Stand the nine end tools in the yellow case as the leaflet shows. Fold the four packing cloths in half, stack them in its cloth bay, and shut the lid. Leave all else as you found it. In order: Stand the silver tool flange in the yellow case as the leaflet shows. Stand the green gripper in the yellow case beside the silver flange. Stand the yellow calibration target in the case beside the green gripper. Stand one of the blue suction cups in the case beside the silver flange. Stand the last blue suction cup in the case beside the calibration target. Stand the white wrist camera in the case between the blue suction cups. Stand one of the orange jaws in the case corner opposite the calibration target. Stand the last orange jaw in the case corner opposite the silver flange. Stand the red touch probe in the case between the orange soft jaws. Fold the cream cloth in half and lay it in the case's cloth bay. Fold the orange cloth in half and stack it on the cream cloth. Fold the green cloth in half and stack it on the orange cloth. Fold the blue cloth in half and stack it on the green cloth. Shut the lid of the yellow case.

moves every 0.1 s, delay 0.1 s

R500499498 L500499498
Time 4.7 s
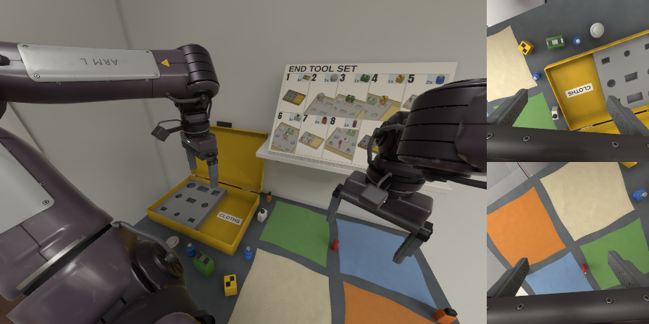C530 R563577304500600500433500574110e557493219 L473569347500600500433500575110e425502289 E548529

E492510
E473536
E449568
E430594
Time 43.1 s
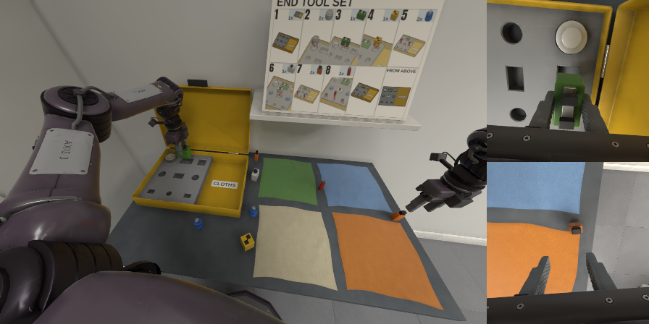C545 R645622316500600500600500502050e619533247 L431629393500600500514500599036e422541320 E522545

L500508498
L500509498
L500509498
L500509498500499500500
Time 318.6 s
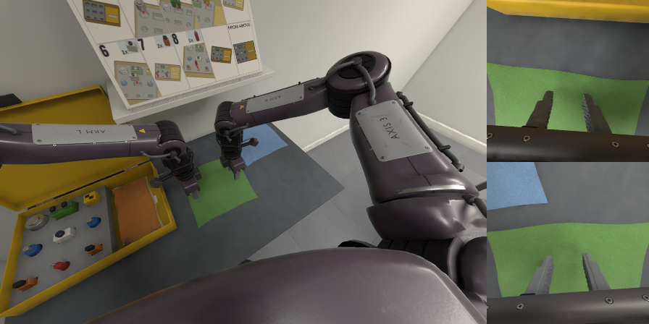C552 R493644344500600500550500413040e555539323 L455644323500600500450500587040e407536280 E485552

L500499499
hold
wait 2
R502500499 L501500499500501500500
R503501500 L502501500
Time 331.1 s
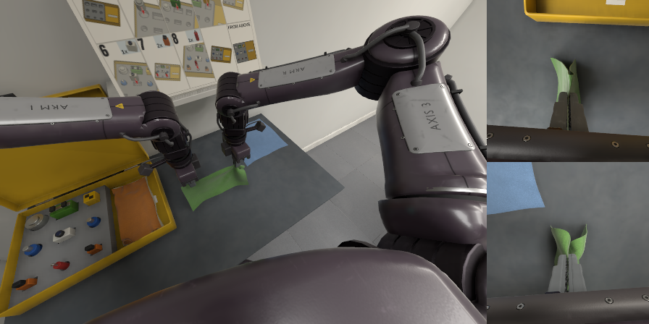C552 R497622341500600500549500413002e563526319 L459622319500600500451500587002e406525276 E485552

R503487493 L504487492
R504487493 L504487492
R504489494 L504490492e501493497
R503492494500499500500 L503492493500499500500
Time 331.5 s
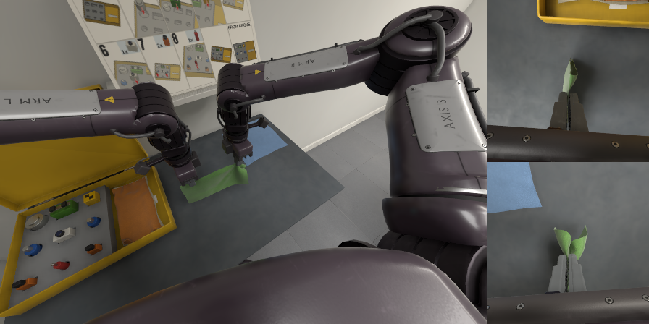C552 R498616338500600500550500413002e566524318 L461616316500600500451500587002e405522274 E485552

R502494495 L502494495
R501496497 L501496497
hold
R500499499
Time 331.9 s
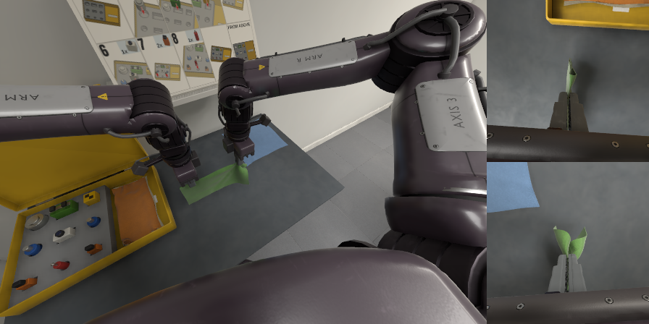C552 R499614336500600500551500414002e567523317 L462614315500600500450500587002e405520273 E485552

hold
hold
hold
hold
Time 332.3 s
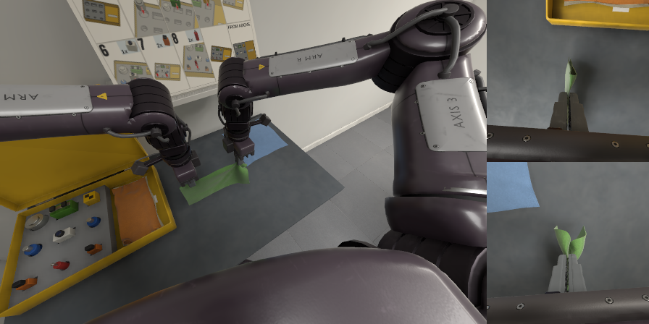C552 R499614336500600500551500414002e567522317 L462614315500600500450500587002e405520273 E485552

hold
hold
hold
hold
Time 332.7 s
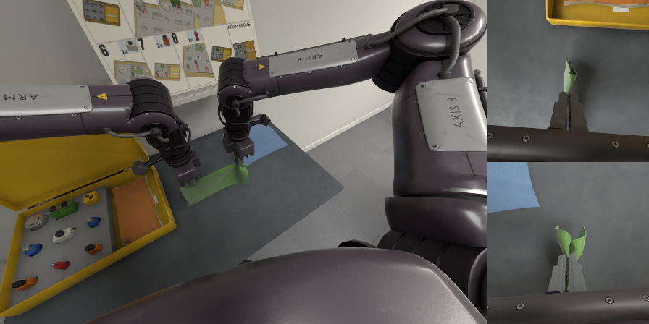C552 R499614336500600500551500414002e567522317 L462614315500600500450500587002e405520273 E485552

hold
hold
hold
hold
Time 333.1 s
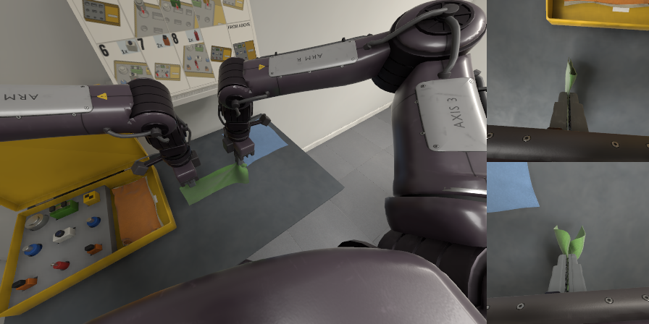C552 R499614336500600500551500414002e567522317 L462614315500600500450500587002e405520273 E485552

hold
hold
hold
hold
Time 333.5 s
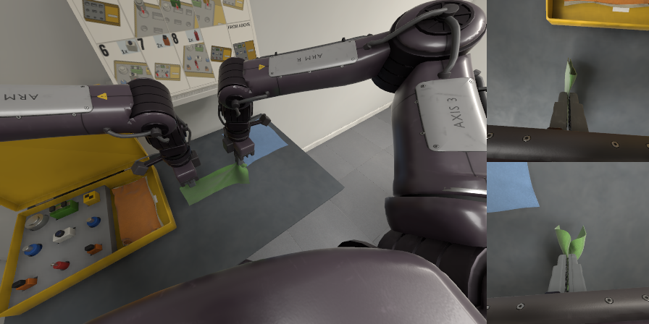C552 R499614336500600500551500414002e567522317 L462614315500600500450500587002e405520273 E485552

hold
hold
R501497497e499495498 L501497497500499500500
R501494496e499490496 L501494495
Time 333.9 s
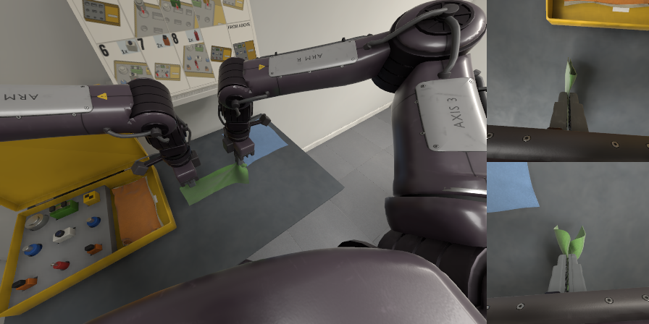C552 R499614336500600500551500414002e567522317 L462614315500600500450500587002e405520273 E485552

R502490493500499500500e500488495 L502490492500499500500
R503488491e502489495 L504488490e502489495
R504487489500499500500 L505487488500499500500e504484493
R505486487 L506486486e502487493
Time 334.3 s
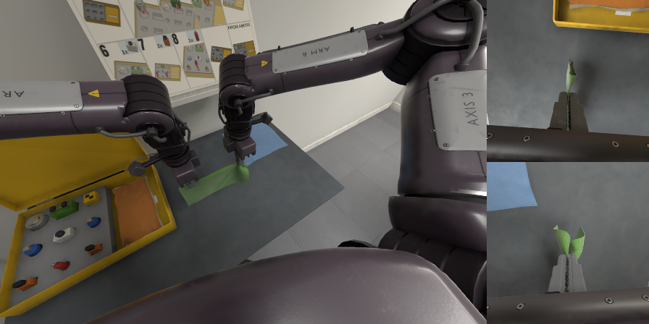C552 R500610334500600500551500414002e568518315 L463610312500600500449500586002e405518271 E485552

R506486486500499500500 L507487485500499500500e500492494
R507488485500498500500e507490492 L507489483
R507491484e507487490 L508491483500499500500
R509493483499499500500e508490492 L510492482500498500500
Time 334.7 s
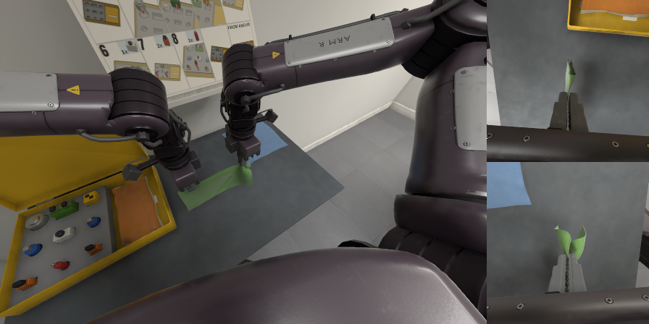C552 R502605328500600500553500415002e572514312 L465605306500600500447500585002e405513268 E485552

R509495483 L510494482
R510496484500499500500 L511496483
R509497486 L509498485
R507498488500499500500 L507498487500499500500
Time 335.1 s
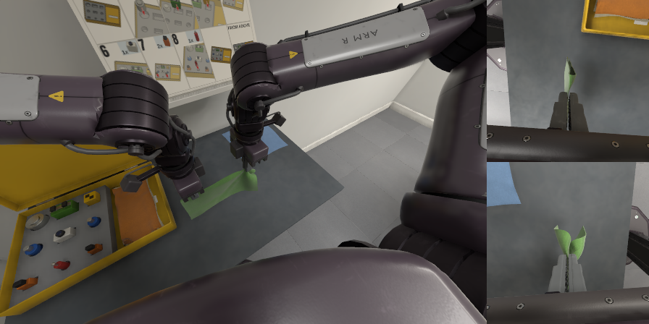C552 R506603322500600500554500416002e577511309 L470602298500600500446500584002e406512267 E485552

R504499491 L505499490
R502499494 L503499493
hold
R501499498
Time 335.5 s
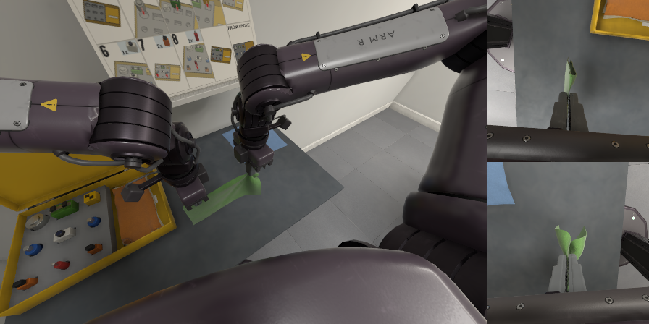C552 R508602318500600500555500416002e579511308 L472602295500600500445500584002e406512268 E485552

hold
L501500499
hold
B500500504
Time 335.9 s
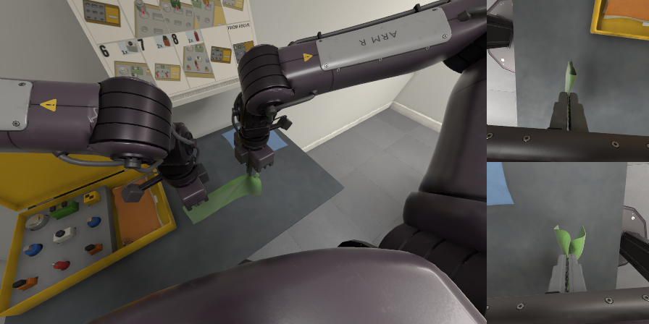C552 R509602318500600500555500416002e580511308 L472602294500600500445500584002e406511268 E485552

B501501513
B502501525
B502501536
B503502546
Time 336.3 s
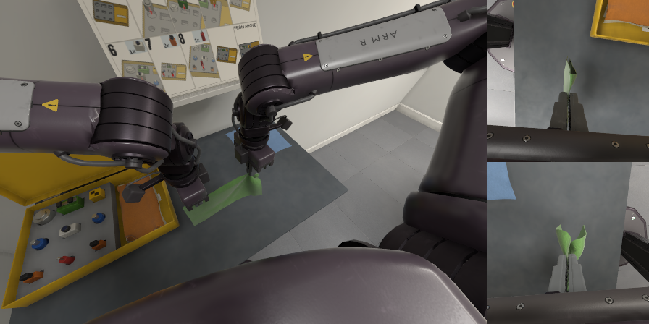C552 R508602318500600500555500416002e579511308 L472602294500600500445500584002e406512268 E485552

L499499498 B504503555
B504503562
B504503569
B505503573
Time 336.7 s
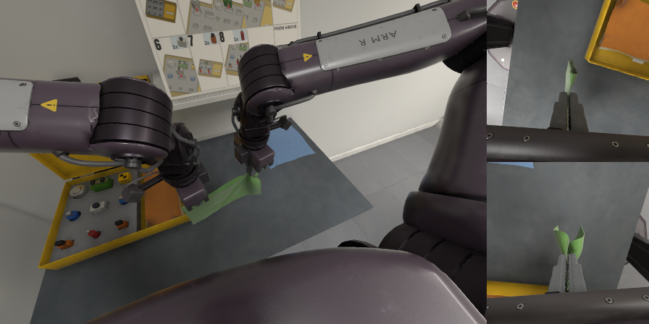C552 R509602318500600500555500416002e577511310 L472602294500600500445500584002e404512265 E485552

B505503576
B505503577
B504503576
B504503573
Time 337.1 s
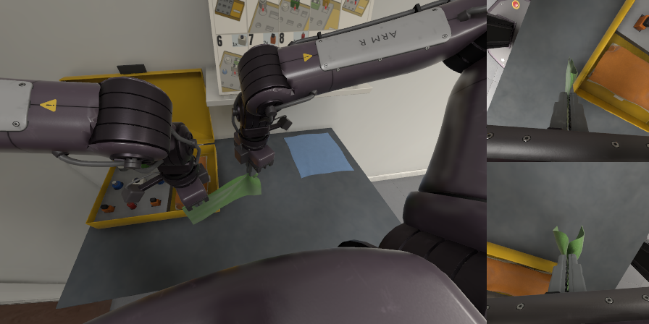C552 R509602318500600500555500416002e577511310 L472602294500600500445500584002e404511265 E485552

B504503568
B504503562
B504502554
B503502545
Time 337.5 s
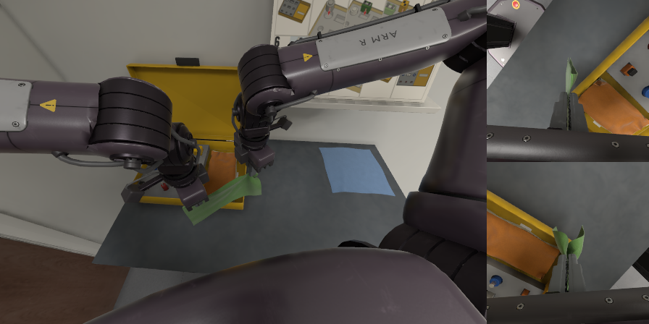C552 R509602318500600500555500416002e580511308 L473602294500600500445500584002e406511268 E485552

B502501535
B502501524
B501500513
hold
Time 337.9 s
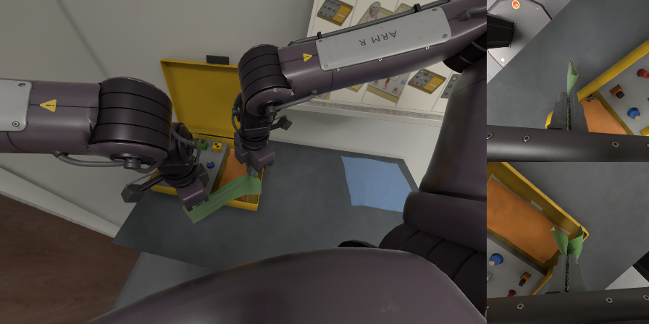C552 R509602318500600500555500416002e580511308 L473602294500600500445500584002e406511268 E485552

hold
hold
hold
hold
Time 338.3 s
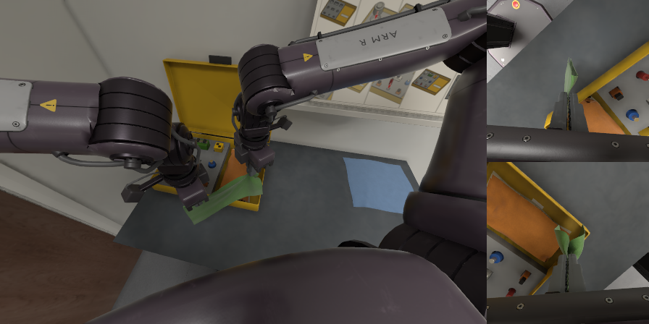C552 R509602318500600500555500416002e580511308 L472602294500600500445500584002e406512268 E485552

hold
hold
hold
hold
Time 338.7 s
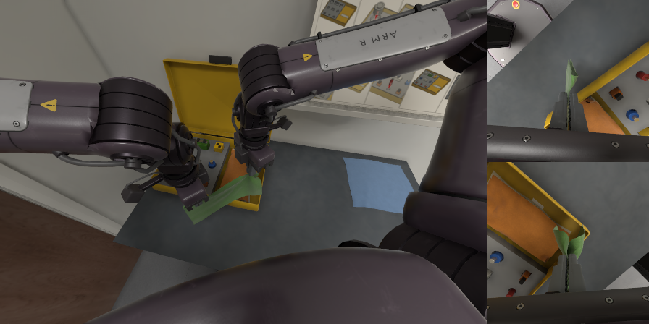C552 R509602318500600500555500416002e580511308 L472602294500600500445500584002e406511268 E485552

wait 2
R499499503500499500500 L500499501500499500500
R499499508500497500500 L501499504500497500500
R498500514500495499500 L502500508499495500500
R497500518500493499500 L503500511499493499500
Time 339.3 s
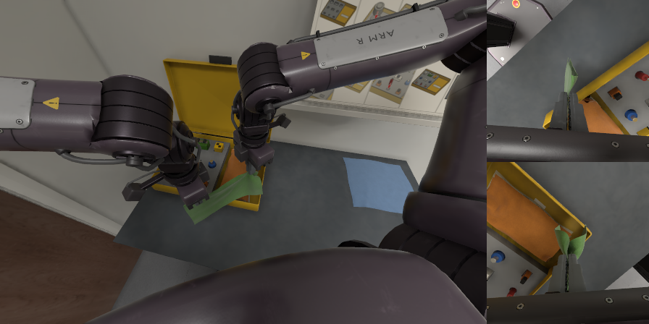C552 R508602320500600500556500417002e579511308 L473602295500600500444500583002e407512268 E485552

R497500522500492498500 L504500513499492499500e507497503
R497499525500491498500 L506500513499491499500e511492502
R497499526500490498500 L507499514499490499500e511495505
R497499526500490498500 L507499515499490499500
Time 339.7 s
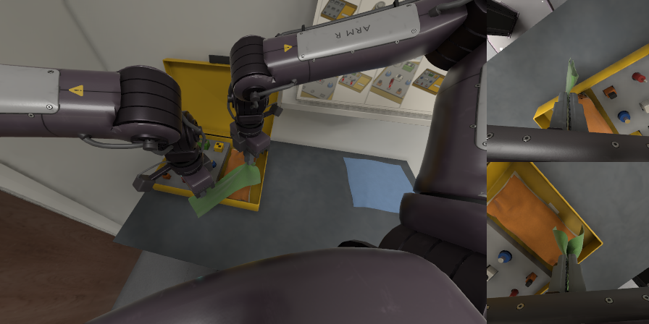C552 R507602329503600499566498425002e574511309 L475602301501600498434502575002e410510269 E485552

R497500525500490498500 L508500514499490498500
R497500524500490498500 L509500514499490498500
R497499523500490498500 L509499514499490498500
R498499522500490497500 L510500513499490498500
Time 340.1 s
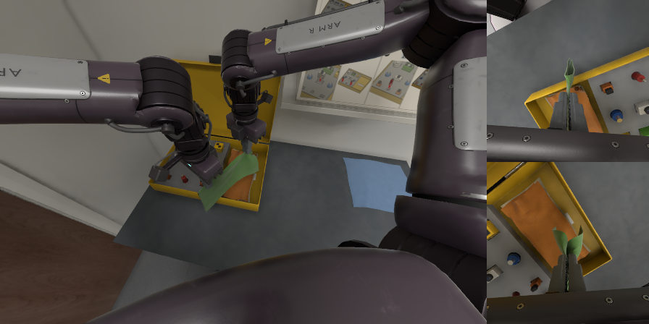C552 R506602340505600499575495434002e566510311 L478602307504600497425505565002e414512273 E485552

R499499521500490497500e477498500 L511500512499490498500
R499500520500490497500 L512499512499490498500
R499499519501490497500 L512499511499490498500
R500500518501490497500 L513500511499490498500
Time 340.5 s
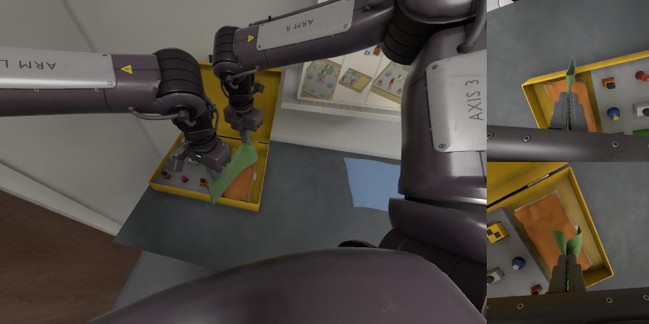C552 R505602351510599499585491448002e558509311 L483602314508600495415509551002e417514276 E485552

R501500518500490497500 L514501511499490497500
R501500517501491497500 L514501511499491497500
R502501516501491497500 L515500511499491497500e510504507
R504501515501491496500 L517501510499490497500
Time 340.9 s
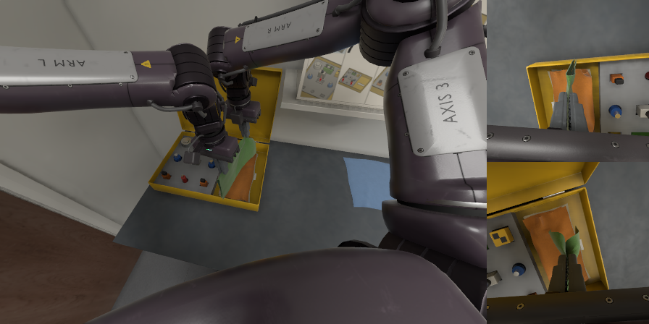C552 R505602359515599502591487461002e550510311 L489603320512599495408513538002e421517280 E485552

R508503512500491496500 L520503508500491497500
R512505509500493497500 L522505506500493496500e510515511
R517507505500495497500 L524507502499495497500
R520509500500496498500 L525510499500496498500
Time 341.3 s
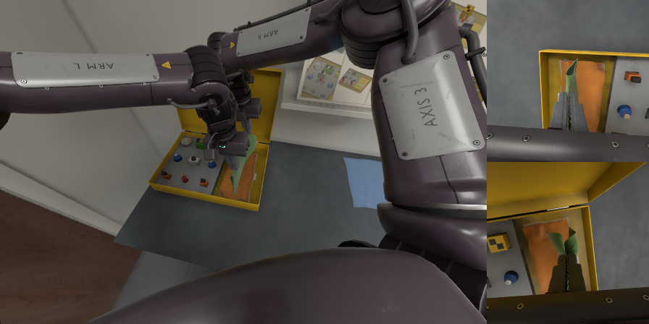C552 R508604366520598504595482473002e546511311 L498604324518598495405518525002e425520284 E485552

R520512497500498499500 L523512497500498498500
R518514496500499499500e513511508 L520514495500499499500
R514515496 L514515496
R510515497 L509515497
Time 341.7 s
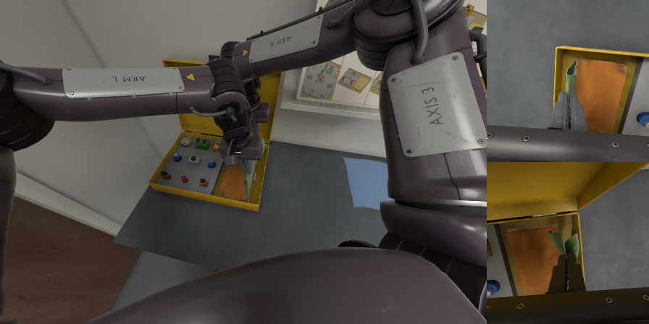C552 R516610366522597505595480477002e551513313 L507610323520598495404520521002e431525288 E485552

R505511497 L505511497
R502506497 L502506498
R500502498 L500502498
hold
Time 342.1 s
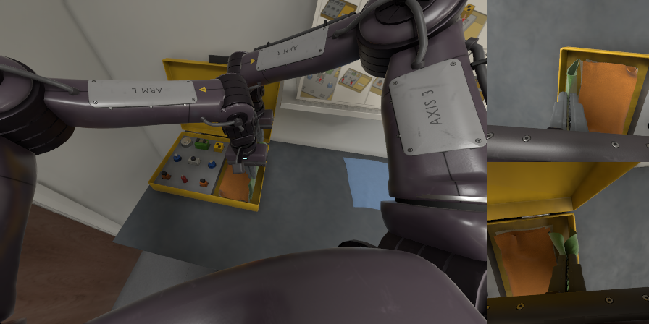C552 R520615365522597504595479477002e554515314 L510615323520598496404520521002e434528289 E485552

hold
hold
hold
hold
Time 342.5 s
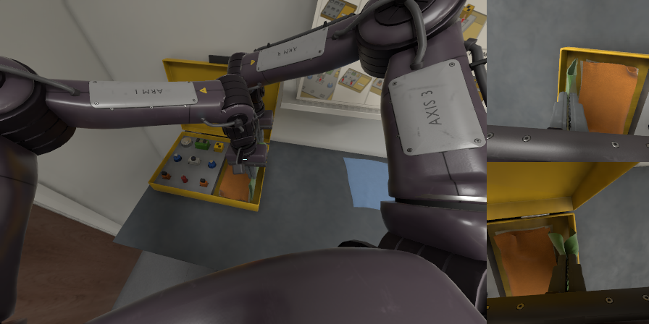C552 R520615365522597504595479477002e554515314 L511615323520598496404520521002e434528289 E485552

hold
hold
L499499499
hold
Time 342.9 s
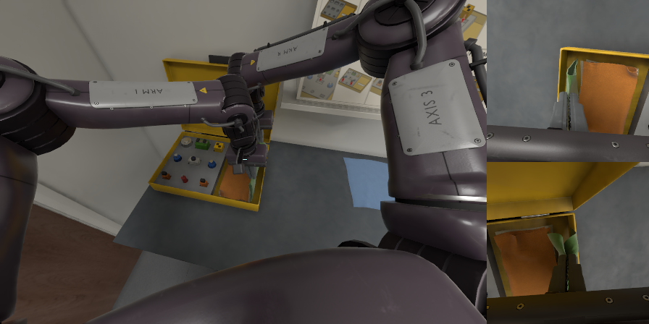C552 R520615365522597504595479477002e554515314 L511615323520598496404520521002e434528289 E485552

hold
L499499498
hold
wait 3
R498500499 L498501499
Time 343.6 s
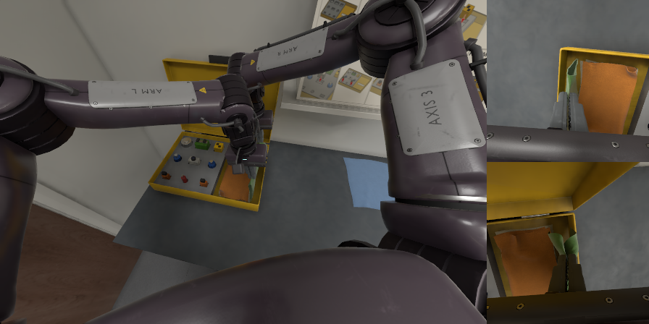C552 R520615365522597504595479477002e554515314 L510615323520598496404520521002e433528289 E485552

R496502499 L496502500500499499500
R494504500499500500500 L493504500
R492505500 L491506500
R491507500 L490508501
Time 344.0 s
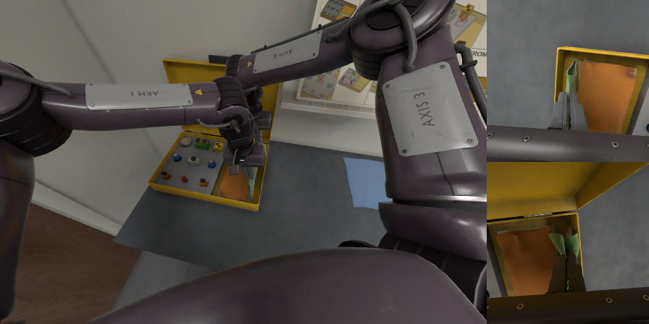C552 R518616365522597504595479477002e553516315 L509616323521598496404521520002e432529289 E485552

R490508501 L489508501
R489509501e490517507 L489509501
R489509501 L490509502
R491510501 L490509502
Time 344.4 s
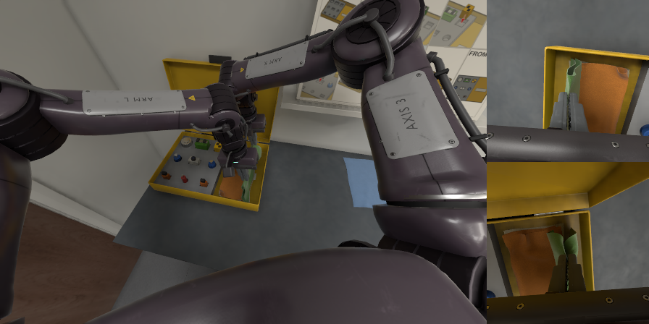C552 R513621366522597503595479477002e549521317 L504621324521598496404521520002e429531289 E485552

R490509501 L490509501
R490509501 L489509500e497503500
R490509501 L489509501e497503500
R490510501 L490510501e496504500
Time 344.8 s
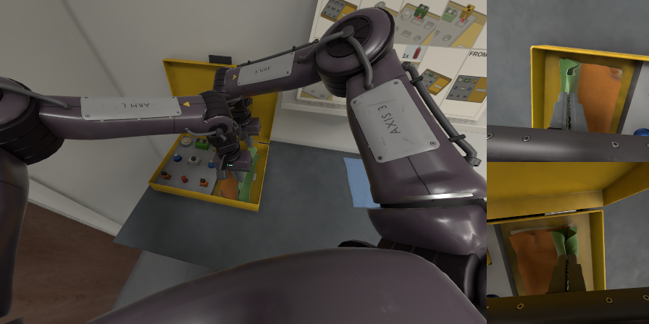C552 R510625367522597503595479477002e545525318 L500625325521598496404521520002e426533288 E485552

R491509501 L490510501
R491509500 L490509501
R491509500 L491509500
R491508500 L492508500
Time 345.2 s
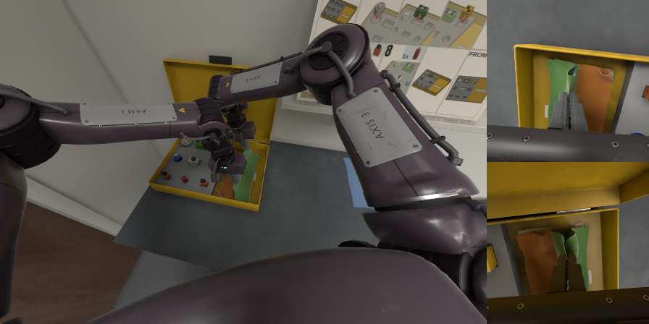C552 R505630368522597503595479477002e540529318 L495630326521598496404521520002e424535288 E485552

R493506500 L493506500
R496504500 L495504500
R498502500 L497503500
R499500499
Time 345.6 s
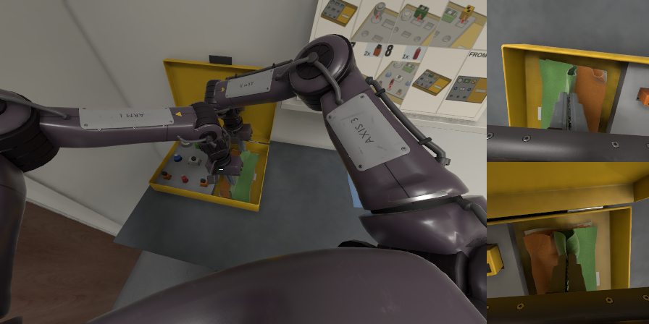C552 R502633368522597503595479477002e537532318 L493633326521598496404521520002e422536288 E485552

hold
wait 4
L501499499
hold
L500499499
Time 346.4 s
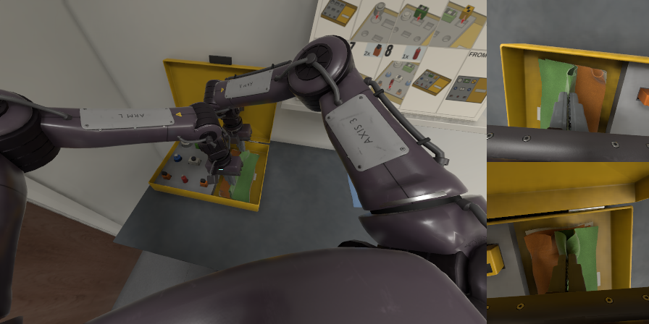C552 R502633369522597503595479477002e536533318 L493633327521598496404521520002e422537288 E485552

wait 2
R499501499 L498501499
R497502499500499499500 L497502500
R495503500 L495503500500501500500
R494504500501500500500 L493504500
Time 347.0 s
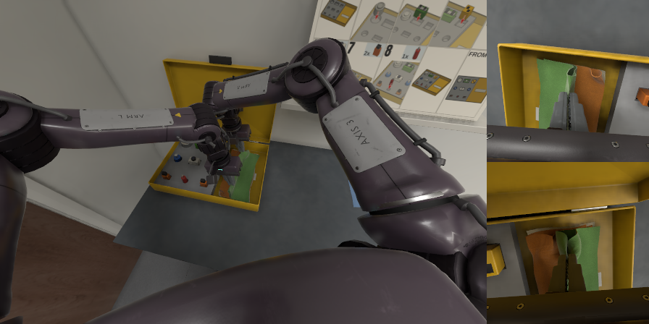C552 R501634369523597504595479478002e535533318 L492634327521598496404521521002e422537288 E485552

R492506500 L491506501
R491507500 L490507501
R491507501e487519499 L490507501
R491507501 L490507501
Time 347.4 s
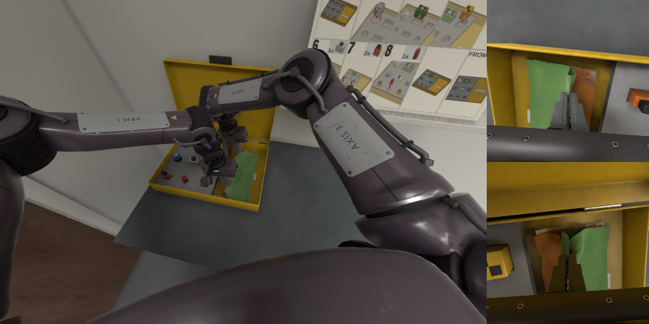C552 R497637370523597504595479478002e531536318 L488636328521598496405521521002e420538287 E485552

R492507501 L491507501
R491507501 L491507501
R491507500 L490507501500500501500
R492507500 L490507501
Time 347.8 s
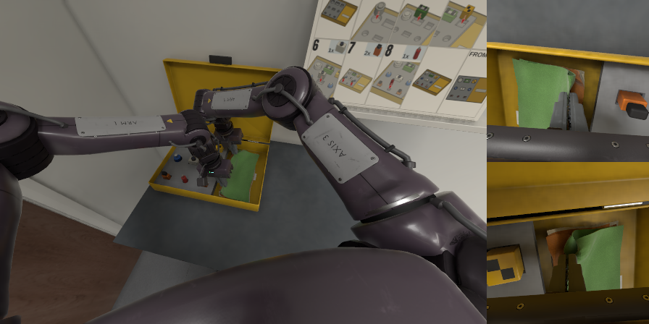C552 R493640371523597504595479478002e526543317 L484640329521598495405521521002e418540287 E485552

R493506499 L492506500
R495504499 L494505500
R497503499 L496503500
R498502499 L498502500
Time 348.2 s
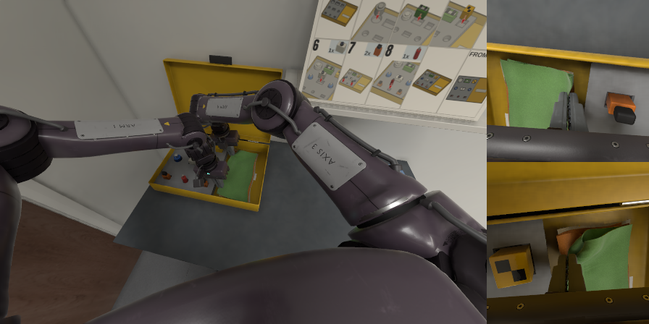C552 R490643371523597504595479478002e521547315 L481642329520598495405521521002e417541286 E485552

hold
hold
L500499499
hold
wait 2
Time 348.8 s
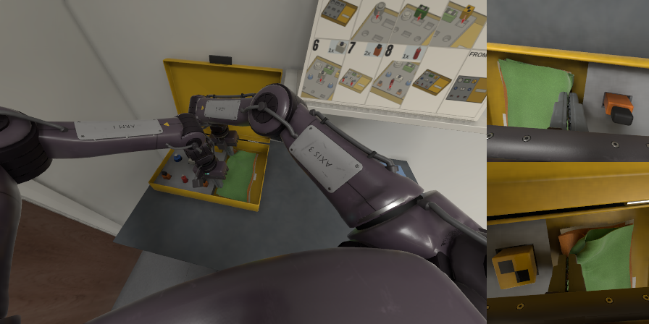C552 R489643371523597504595479478002e520548314 L480643329520598495405521521002e416542286 E485552

R503499498
R503499497
R503499497
hold
hold
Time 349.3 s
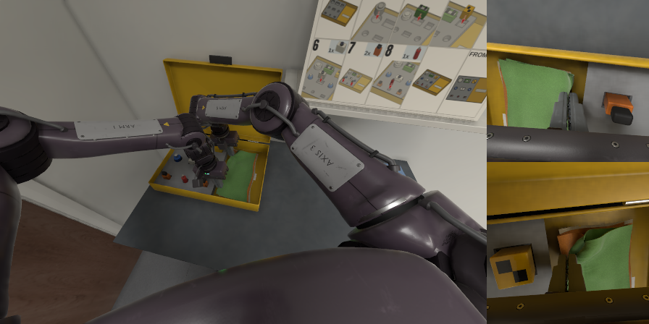C552 R490643371523597504595479478002e521548315 L480643329520598495404521521002e416542286 E485552

hold
hold
R501499498500500500512 L501499499500500500512
hold
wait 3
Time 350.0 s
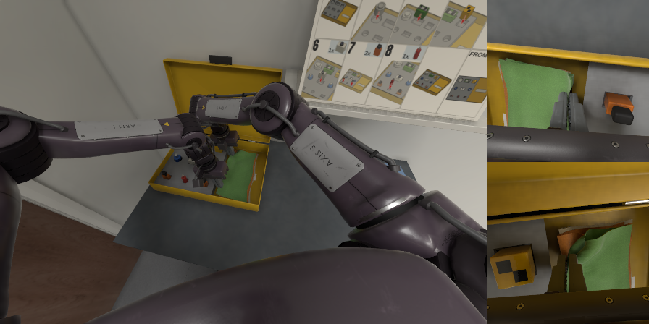C552 R489643371523597504595479478010e521548314 L480643329520598495405521521002e416542286 E485552

hold
hold
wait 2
R502496498500501501500 L500497498e501497500
R502493498 L501494498e502494500
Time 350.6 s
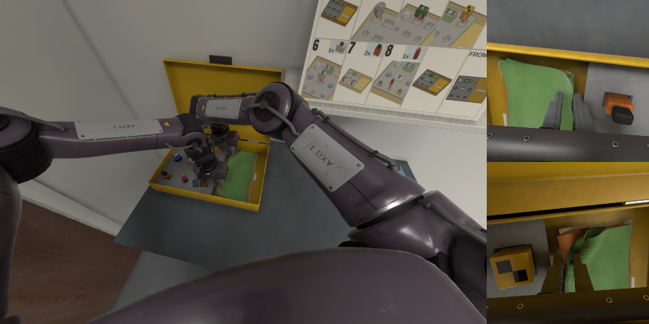C552 R489643371523597504595479478014e521548314 L480643329520598495405521521014e416542286 E485552

R502489498 L501490499
R502486498 L501487498
R502483498 L501484498
R502482497499500501500 L501482498
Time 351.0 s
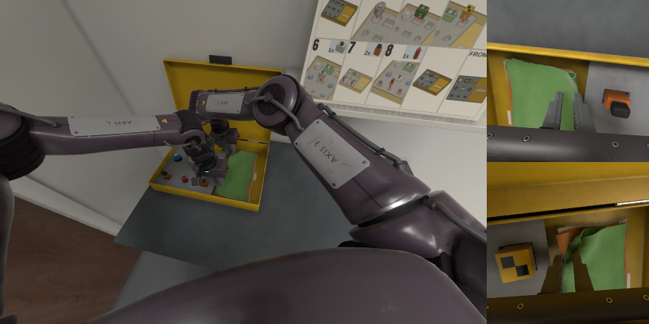C552 R489640371522598504595480477014e522544315 L480640329520598495404521521014e416538286 E485552

R502482495499500502500 L500481498501500501500
R502482495500501502500 L500482497501501502500
R503484496500501502500 L500484496501501503500
R503488496500501503500 L500488496500501503500
